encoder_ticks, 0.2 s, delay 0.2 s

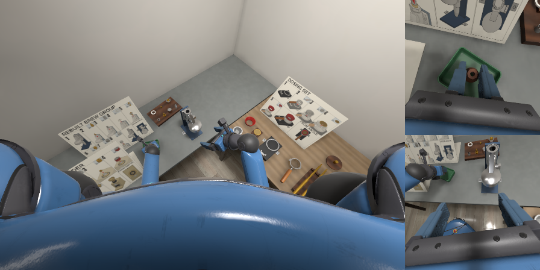R joints -15 -20 136 26 -78 148, 380 -35 342, 43 56 -70, 78 -63 -3, 94. L joints 13 -8 74 -32 -34 -131, 447 364 52, 49 41 -77, 64 -77 0, 26. Torso joints 845. Base. Camera 90 0 988, 42 0 -91, 1 -100 0
1875,1815,3594,2345,1162,3733,94,2190,1959,2893,1688,1663,553,26,845,0,0,2048

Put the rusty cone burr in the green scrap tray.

1875,1814,3595,2345,1163,3733,94,2195,1990,2799,1633,1718,615,21,845,0,0,2048
